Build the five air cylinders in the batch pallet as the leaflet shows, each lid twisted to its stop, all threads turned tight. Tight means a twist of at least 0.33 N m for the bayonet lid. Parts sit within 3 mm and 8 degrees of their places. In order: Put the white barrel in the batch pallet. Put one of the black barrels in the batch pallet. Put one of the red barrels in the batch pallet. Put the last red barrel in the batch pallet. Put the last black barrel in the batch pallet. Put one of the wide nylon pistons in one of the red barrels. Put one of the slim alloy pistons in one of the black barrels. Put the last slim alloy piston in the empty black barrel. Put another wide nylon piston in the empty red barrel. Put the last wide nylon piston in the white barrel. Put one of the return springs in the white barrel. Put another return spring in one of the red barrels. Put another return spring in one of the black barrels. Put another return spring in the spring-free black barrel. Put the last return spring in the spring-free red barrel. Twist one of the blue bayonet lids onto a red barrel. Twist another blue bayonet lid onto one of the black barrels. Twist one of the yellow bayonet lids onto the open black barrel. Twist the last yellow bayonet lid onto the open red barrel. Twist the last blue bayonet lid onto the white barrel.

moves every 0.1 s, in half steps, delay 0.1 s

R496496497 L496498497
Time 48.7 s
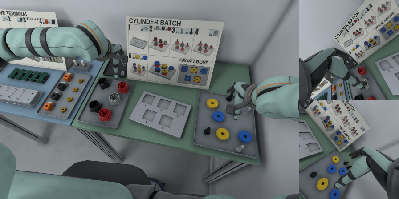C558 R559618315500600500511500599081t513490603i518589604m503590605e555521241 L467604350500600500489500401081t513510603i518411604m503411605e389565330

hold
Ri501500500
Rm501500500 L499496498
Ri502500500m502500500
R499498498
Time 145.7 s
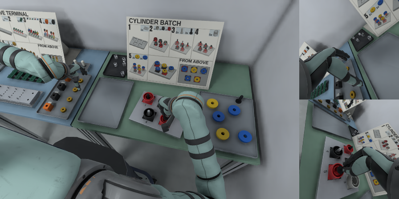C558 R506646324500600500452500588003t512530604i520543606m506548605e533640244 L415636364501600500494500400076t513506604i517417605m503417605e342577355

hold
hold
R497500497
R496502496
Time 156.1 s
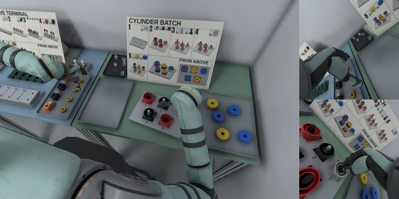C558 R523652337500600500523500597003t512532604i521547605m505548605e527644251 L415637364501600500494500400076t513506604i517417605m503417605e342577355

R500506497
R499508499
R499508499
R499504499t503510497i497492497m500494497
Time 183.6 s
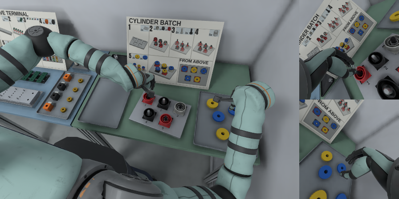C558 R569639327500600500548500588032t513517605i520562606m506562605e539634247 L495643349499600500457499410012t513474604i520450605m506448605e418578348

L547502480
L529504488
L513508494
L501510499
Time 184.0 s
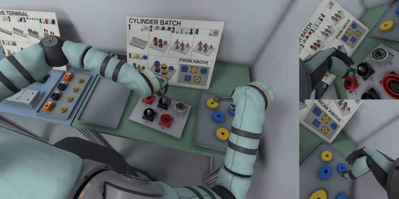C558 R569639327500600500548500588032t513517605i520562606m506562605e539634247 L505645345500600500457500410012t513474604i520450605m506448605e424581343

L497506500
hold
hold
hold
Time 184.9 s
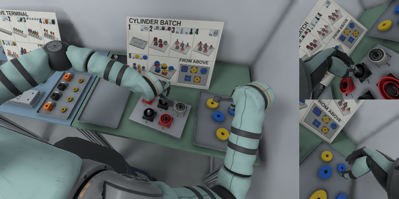C558 R569639327500600500548500588032t513517605i520562606m506562605e539634247 L506648345500600500457500410012t513474604i520450605m506448605e425583342

L497526497
L496520498
L497512500
hold
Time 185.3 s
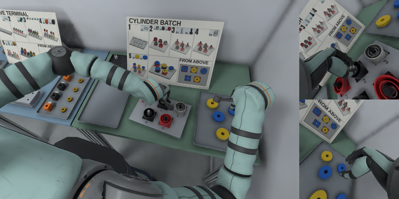C558 R569639327500600500548500588032t513517605i520562606m506562605e539634247 L506654345500600500457500410012t513474604i520450605m506448605e426587341

hold
hold
L496498498t500498500i500501500m500501500
Lt499500500i500501500m500501500
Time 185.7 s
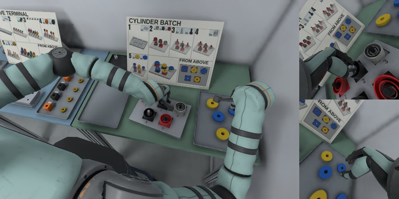C558 R569639327500600500548500588032t513517605i520562606m506562605e539634247 L506655345500600500457500410012t513474604i520450605m506448605e426588341

Lt500501500i500499500m500499500
L499494499t500502500i500498500m500498500
L494480500t500502500i500497500m500497500
L486468502t500503500i500497500m500497500e494474511
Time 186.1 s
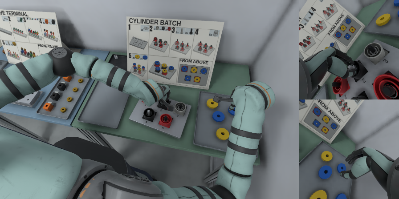C558 R569639327500600500548500588032t513517605i520562606m506562605e539634247 L506655345500600500457500410016t512476604i520449605m506446605e425587341

L457468512500498500500t500508500i500489500m500491500
L426476523500496500500t501508500i500489500m500491500
L407482534500494500500i500491500
L402486544499492501500
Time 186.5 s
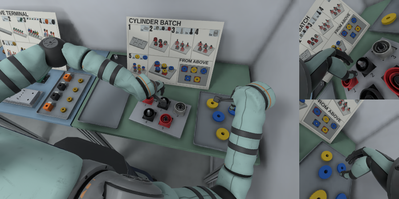C558 R569639327500600500548500588032t513517605i520562606m506562605e539634247 L495649349501600500459501409032t512483604i520439606m506438605e414580351

L403490551499490501500
L406494557500490503500t500501500
L411496563500490503500
L415494567499490501500e419486524
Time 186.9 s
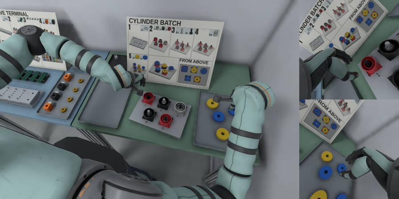C558 R569639327500600500548500588032t513517605i520562606m506562605e539634247 L476648359501600500464501407036t513485604i520436606m506436605e400578358

L419496575500492500500e422488518
L423498579501492501500
L429498582500490503500
L437498586500490500500
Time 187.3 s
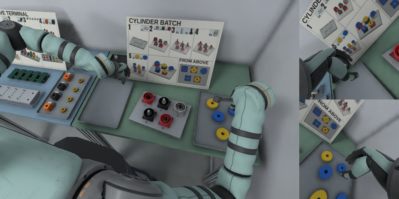C558 R569639327500600500548500588032t513517605i520562606m506562605e539634247 L457648378500600500471500404037t513485604i520436606m506436605e379575362

L444500590500492500500
L448500595500494500500
L455502596
L462502598
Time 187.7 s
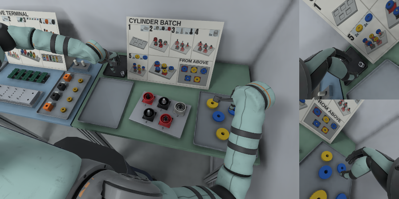C558 R569639327500600500548500588032t513517605i520562606m506562605e539634247 L445648398500600499476499403037t513485604i520436606m506436605e370577362

L469506600e508516501
L476508602
L485510591
L490514576
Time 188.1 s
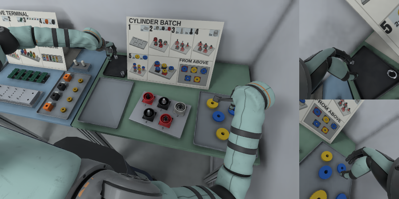C558 R569639327500600500548500588032t513517605i520562606m506562605e539634247 L439650418500600499476499403037t513485604i520436606m506436605e372580362

L497514554
L500518530503498500500
L501516513
L501512501
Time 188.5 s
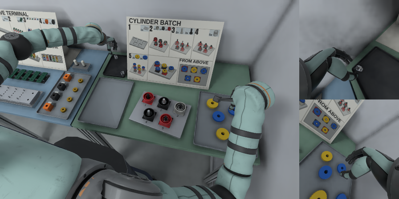C558 R569639327500600500548500588032t513517605i520562606m506562605e539634247 L438655432500600499477499403037t513485604i520436606m506436605e380587361

L500506497
hold
hold
hold
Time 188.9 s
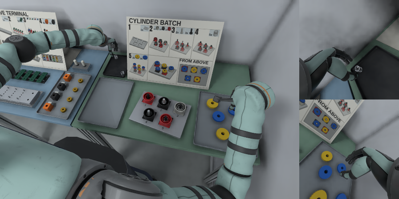C558 R569639327500600500548500588032t513517605i520562606m506562605e539634247 L438656432500600500477500403037t513485604i520436606m506436605e381588361

hold
L497506497t500495500i500506500m500505500
L497516497500502500500t500489500i500512500m500511500
L499520496t500489500i500512500m500511500
L500520497t500498500i500502499m500501500
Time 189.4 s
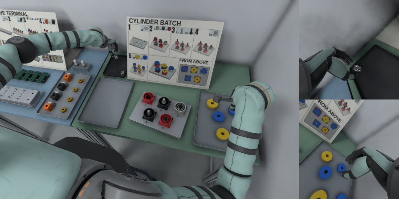C558 R569639327500600500548500588032t513517605i520562606m506562605e539634247 L438659432500600500477500403028t513481604i520441606m506441605e381590361

L497516500t500495499i499503499m499502499
L497508497t500498500i500502500m500503500
L497500497501500499500
L497498497t500501500i500499500m500499500
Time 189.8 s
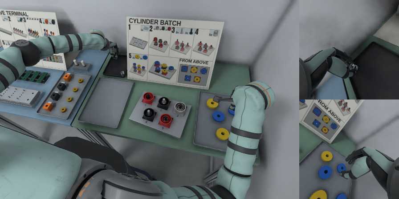C558 R569639327500600500548500588032t513517605i520562606m506562605e539634247 L439663432500600500476500403015t513474604i520448605m505447605e382592360

Lt500497499i500501499m500500499
Lt500496499
Lt500495499i500503500m500502500
hold
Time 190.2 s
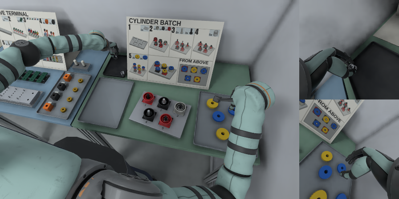C558 R569639327500600500548500588032t513517605i520562606m506562605e539634247 L439663432500600500476500403013t513473604i520448605m506446604e382592360

L497492497
L498474489i499502499m500503499
L499454477
L503444452e464448508
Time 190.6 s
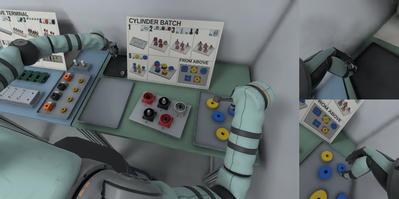C558 R569639327500600500548500588032t513517605i520562606m506562605e539634247 L439661431500600500476500403012t513473604i520449605m506447605e381591361

L507444424
L512454409
L517464402
L521474401
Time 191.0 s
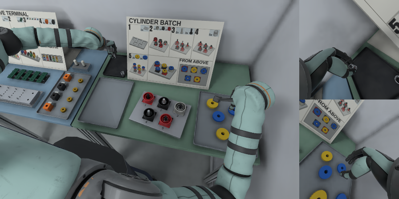C558 R569639327500600500548500588032t513517605i520562606m506562605e539634247 L442649414501600501476501403012t513473604i520449605m506447605e371578362

L527480401
L531484400e521474500
L534486400e533480501
L538488402e540488500
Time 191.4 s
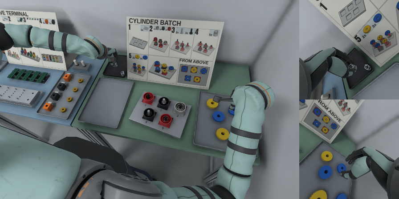C558 R569639327500600500548500588032t513517605i520562606m506562605e539634247 L448645393501600501476501403012t513473604i520449605m506447605e373573362

L540490403e551490497
L542490406
L545494406
L548494407
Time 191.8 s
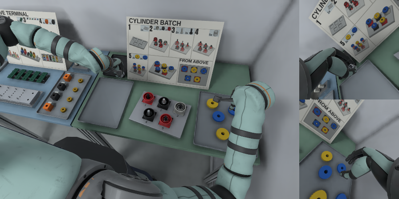C558 R569639327500600500548500588032t513517605i520562606m506562605e539634247 L457643374501600501476501403012t513473604i520449605m506447605e382571362

L551494409
L553496412
L555498414
L559498416
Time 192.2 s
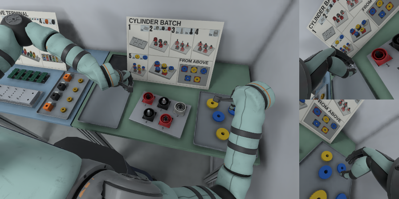C558 R569639327500600500548500588032t513517605i520562606m506562605e539634247 L470643352500600501476501403012t513473604i520449605m506447605e404569356

L560498420
L555500432
L547502445
L535504461
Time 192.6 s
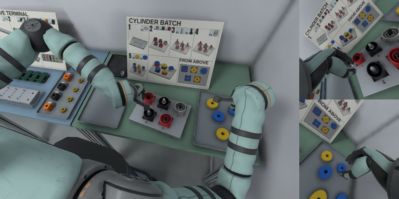C558 R569639327500600500548500588032t513517605i520562606m506562605e539634247 L482643337500600500477500403012t513473604i520449605m506447605e417570349

L521506476499500499500
L509508486
L500510494
L497506500
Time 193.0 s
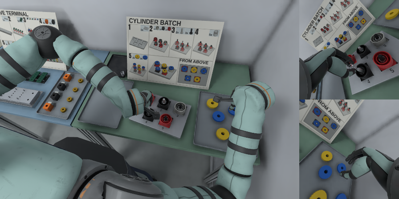C558 R569639327500600500548500588032t513517605i520562606m506562605e539634247 L488646331500600500477500403012t513473604i520449605m506447605e424572344

hold
hold
hold
L499502499
L500508497
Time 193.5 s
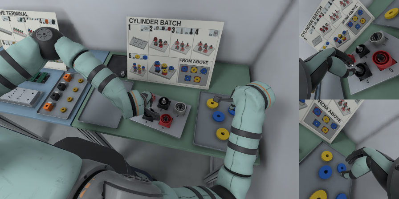C558 R569639327500600500548500588032t513517605i520562606m506562605e539634247 L488647331500600500477500403012t513473604i520449605m506447605e424573344

L500514497
L499520496
L497526497
L497526500
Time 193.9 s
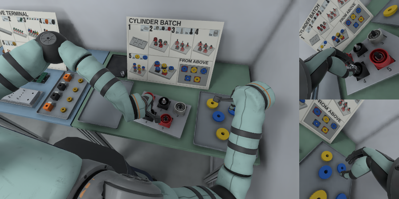C558 R569639327500600500548500588032t513517605i520562606m506562605e539634247 L489652331500600500477500403012t513473604i520449605m506447605e425577343

L497520500
L497512497
L497504497
hold
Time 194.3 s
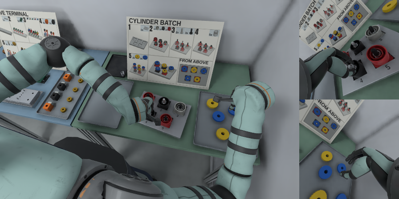C558 R569639327500600500548500588032t513517605i520562606m506562605e539634247 L489656331500600500477500403012t513473604i520449605m506447605e425579343

hold
L497498500t500497500i500501500
Lt500499500m500501500
Lt500501500i500499500m500499500
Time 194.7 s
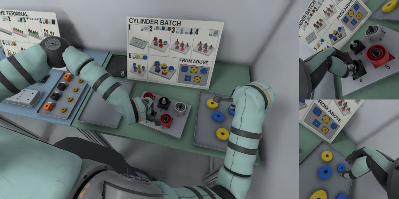C558 R569639327500600500548500588032t513517605i520562606m506562605e539634247 L489656331500600500477500403013t513474604i520449605m506447605e425579343

L497492500m500498500
L499474499t500502500i500497500m500498500
L496458498t500502500i500497500m500497500
L479462503t500506500i500493500m500494500
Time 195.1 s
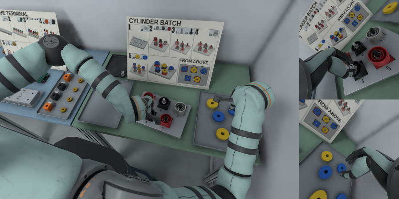C558 R569639327500600500548500588032t513517605i520562606m506562605e539634247 L489651331500600500477500403017t513475604i520447605m506445605e424576343

L457476509t500509500i500490500m500491500
L431486521t500508500
L411490536501502501500t500506500
L406492548i500498500
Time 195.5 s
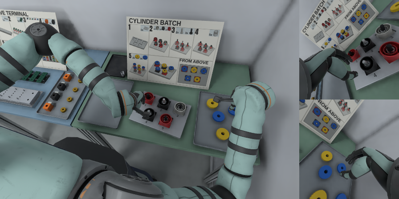C558 R569639327500600500548500588032t513517605i520562606m506562605e539634247 L478648335501600500476500403034t512483604i520438605m506437605e418571348

L409496557500502500500
L415498567499502501500
L425498578500502503500
L437500586501502501500
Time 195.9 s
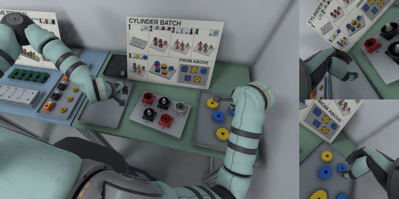C558 R569639327500600500548500588032t513517605i520562606m506562605e539634247 L457647351501600500474500403037t512485604i520436605m506436605e392569360

L451500592500502500500
L464502598500502500500
L476504602501504501500
L488506604
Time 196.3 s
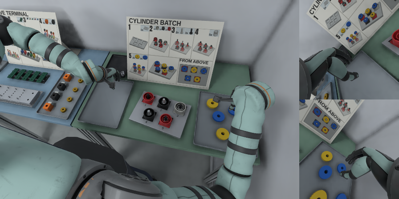C558 R569639327500600500548500588032t513517605i520562606m506562605e539634247 L449649373500600500472500404037t512485604i520436605m506436605e376571362

L500508602501502499500
L507512590
L513514574501502499500
L513516550
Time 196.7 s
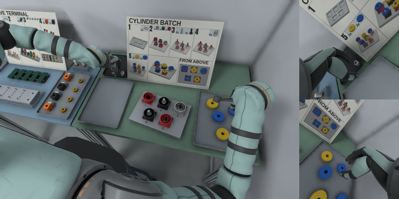C558 R569639327500600500548500588032t513517605i520562606m506562605e539634247 L450652393500600500470500405037t512485604i520436605m506436605e375576362

L510518529
L505518509
L500514500
L499506499
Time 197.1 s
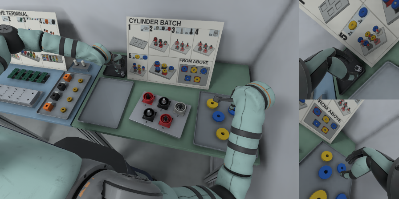C558 R569639327500600500548500588032t513517605i520562606m506562605e539634247 L451656397500600500470500405037t512485604i520436605m506436605e377579362

hold
hold
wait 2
L499506501t500494500i500505500m500505500e507502499
L498516504t500488500i500511500m500511500
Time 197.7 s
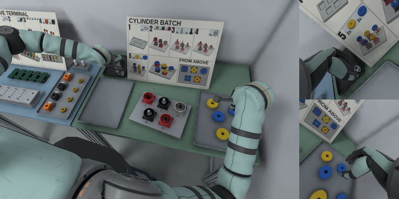C558 R569639327500600500548500588032t513517605i520562606m506562605e539634247 L452656397500600500470500405037t512485604i520436605m506436605e378580362

L497520503t500488500i500511500m500512500
L497520500t501497500i500501500m500501500
L499514499t501495499i500501499m500502499
L499508499t500498500i500503500m500503500
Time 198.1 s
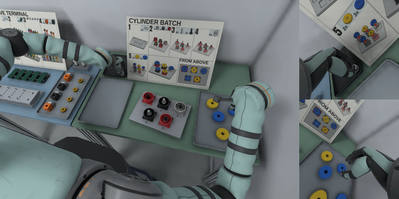C558 R569639327500600500548500588032t513517605i520562606m506562605e539634247 L452662398500600500470500405018t513475604i520445605m506445605e379583362

Lt500499500i500502500m500502500
Lt500498499i500502500m500502499
Lt500497499
Lt500495499i500502500m500503500
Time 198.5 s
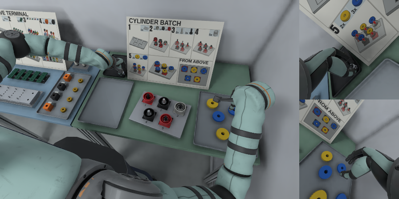C558 R569639327500600500548500588032t513517605i520562606m506562605e539634247 L452663398500600500470500405015t513474604i520447605m506447605e379583362

hold
Li500503499
L497494497t500497499
L495474491t500498499i499502499
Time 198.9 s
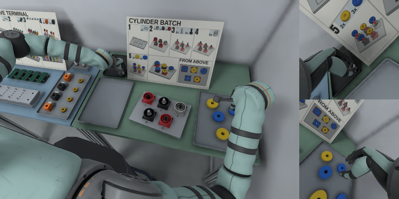C558 R569639327500600500548500588032t513517605i520562606m506562605e539634247 L452662398500600500470500405013t513473604i520447605m506448605e379583362

L491450478
L487438452m500501499
L483438427500502500500t501496499e479448500
L488446409
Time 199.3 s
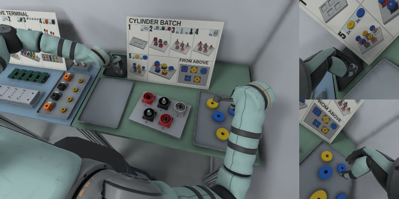C558 R569639327500600500548500588032t513517605i520562606m506562605e539634247 L450654393500600501470501405013t513474604i520448605m506448605e375577362

L499458399t501495499
L519470398499502501500
L537478403
L557484414
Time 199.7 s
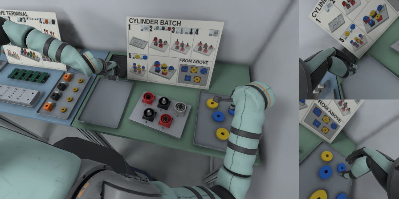C558 R569639327500600500548500588032t513517605i520562606m506562605e539634247 L452644369501600501468501405013t513473604i520447605m506448605e380568362

L575488425499502501500e593490484
L588494443e599498476
L593498460
L588500475499502499500
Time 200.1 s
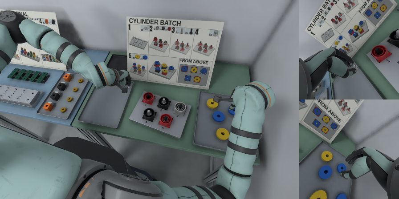C558 R569639327500600500548500588032t513517605i520562606m506562605e539634247 L470643355500600500468500405013t513473604i520447605m506448605e401568357

L576500489
L555502499
L537506502
L517510501
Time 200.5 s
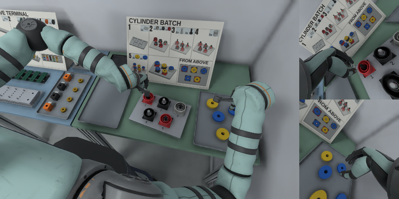C558 R569639327500600500548500588032t513517605i520562606m506562605e539634247 L486644353500600500467500406013t513473604i520447605m506448605e412572352

L503512500
L497506500
hold
hold
